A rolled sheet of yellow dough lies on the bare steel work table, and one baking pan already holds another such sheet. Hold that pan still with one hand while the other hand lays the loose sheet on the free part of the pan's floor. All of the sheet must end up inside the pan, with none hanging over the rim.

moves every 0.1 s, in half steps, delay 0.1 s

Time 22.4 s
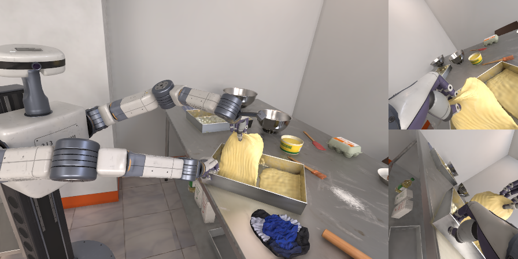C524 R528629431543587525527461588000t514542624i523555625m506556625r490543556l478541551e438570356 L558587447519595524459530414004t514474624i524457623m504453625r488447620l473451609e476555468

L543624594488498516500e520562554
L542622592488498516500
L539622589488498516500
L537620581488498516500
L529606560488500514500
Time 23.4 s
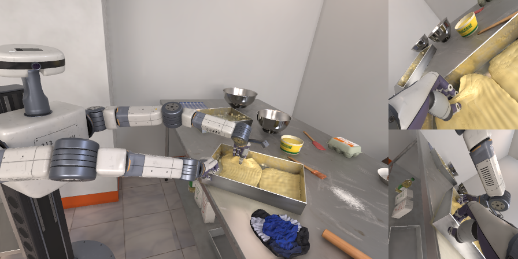C524 R528629431543587525527461588000t514542624i523554625m506555625r490543556l478541551e438569356 L571633477498600509458507409003t516473624i525455624m504453625r488446620l473451609e483582479

hold
Lt501479494
Lt501482495i495506497m500503498r500498501l499497500
L497502490t500493498i497493501m500490500r500490501l498488501
L497500489t500504500i499478502m500479501r500486501l499477501
L497496489t500508500i500474501m501477500r500483500l501477500
L497486490t500510501i498478499r500488500
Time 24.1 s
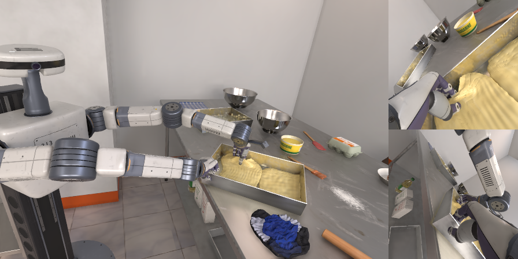C524 R528629431543587525527461588000t514542624i523554625m506555625r490543556l478541551e438569356 L571633476498600508458507410011t515471623i522446627m504444625r487438621l471439610e483582480

Rt502519492i498490495m500492496 L497470490i498486498m500491500r500492500l501493499
L498448492i499496499r500497500
L496432493
L492420494i501502501r500501500
L483418499t500499500e492452509
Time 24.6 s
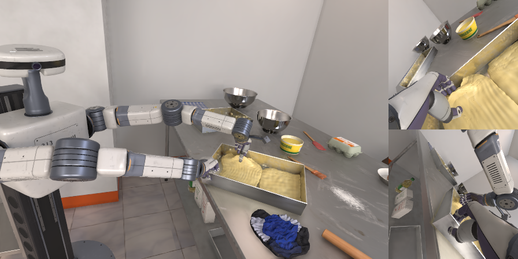C524 R528629431543587525527461588000t514542624i523555625m506555625r490543556l478541551e438570356 L570625474497600508457506410040t515481624i520425625m504426625r487425621l472423610e483578479

L464422511
L443428527
L427438541
L416444548
L412450547e454472604
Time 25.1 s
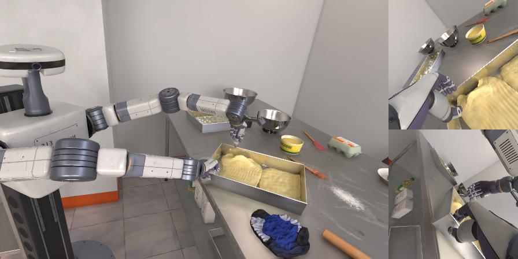C524 R528629431543587525527461588000t514542624i523555625m506555625r490543556l478541551e438570356 L560606477498600509457507410039t515480624i521426626m504426625r487426621l472423610e478567492

L415452544e454474589
L430460538
L448472528
L471484515
L489494505
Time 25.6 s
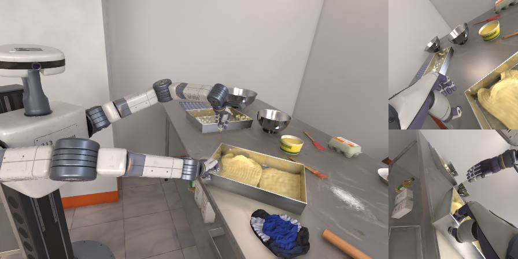C524 R528629431543587525527461588000t514542624i523555625m506555625r490543556l478541551e438570356 L542596487498600508457507410039t515480624i521426626m504426625r487426621l472423610e468562512

hold
hold
R500498500t501510496i499495498m500496498
R500496500t501500500i500500501m500499500
Rt500498500i500502500m500502500
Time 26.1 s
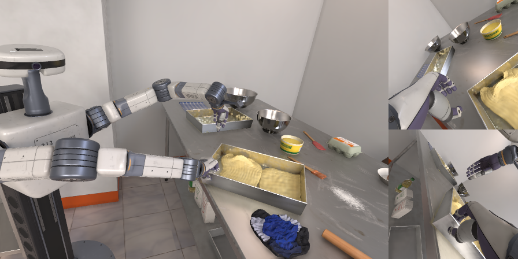C524 R528629431543587525527461588000t514542624i523556625m506556625r490543556l478541551e438570356 L541595488497600508457506410039t515480624i521426626m504426625r487426621l472423610e467562513

R498494501t500496500i500504500m500504500
R496486499t499488500i500512500m500511499r500499502l500499501
R493472496t500481500i500515500m500514500r500497503l501497503
R487450491t500485500i501510500r500499505l501498505
R477430486t501492500r500499503
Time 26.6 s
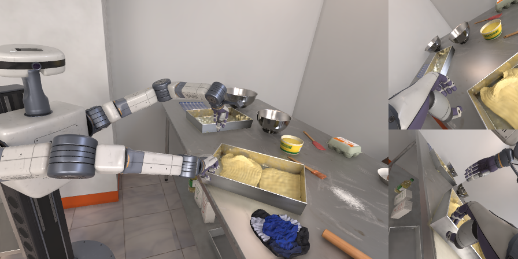C524 R527625431543587525527461588027t514526624i523569625m506568625r490541558l478539553e438567356 L541595488497600508457506410039t515480624i521426626m504426625r487426621l472423610e467562513

R462418478m500501500r500500502
R445418469r500501504l500501503
R428422461r500500504
R420426457r500500503l500500503e435412451
R429440465e438422466
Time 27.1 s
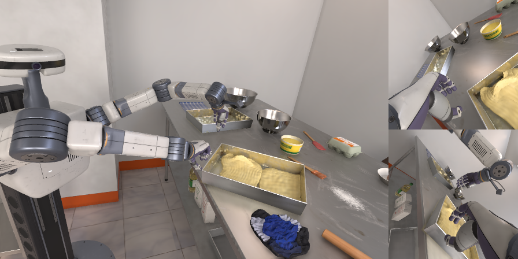C524 R515607424543587525527461588034t515522624i524571625m506571625r490541564l478540558e429550347 L541595488497600508457506410039t515480624i521426626m504426625r487426621l472423610e467562513

R448456472r500499501e451440481
R473478485l501500501e472468492
R490492495r500499501
hold
hold
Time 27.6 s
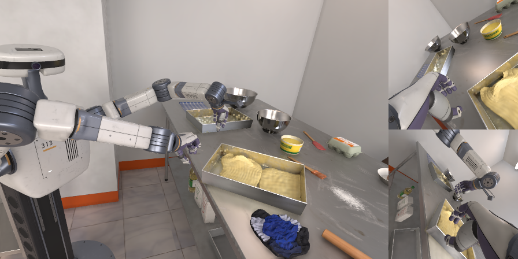C524 R506599420543587525527461588034t515522624i524571625m506571625r490540566l479539560e418538342 L541595488497600508457506410039t515480624i521426626m504426625r487426621l472423610e467562513

hold
hold
hold
hold
hold
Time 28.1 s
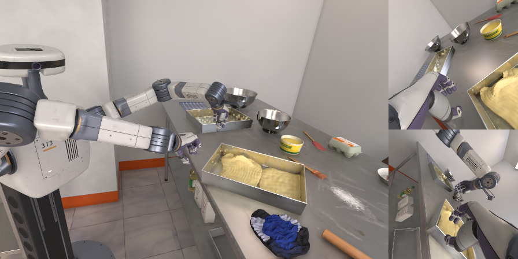C524 R506599420543587525527461588034t515522624i524571625m506571625r490540566l479539560e418538342 L541595488497600508457506410039t515480624i521426626m504426625r487426621l472423610e467562513

hold
hold
hold
hold
hold
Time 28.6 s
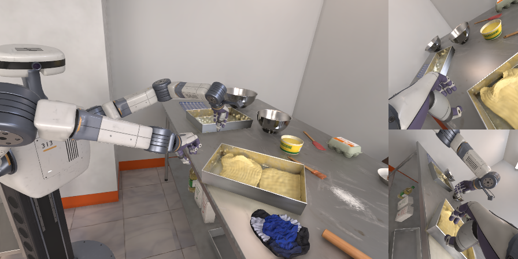C524 R506599420543587525527461588034t515522624i524571625m506571625r490540566l479539560e418538342 L541595488497600508457506410039t515480624i521426626m504426625r487426621l472423610e467562513

done
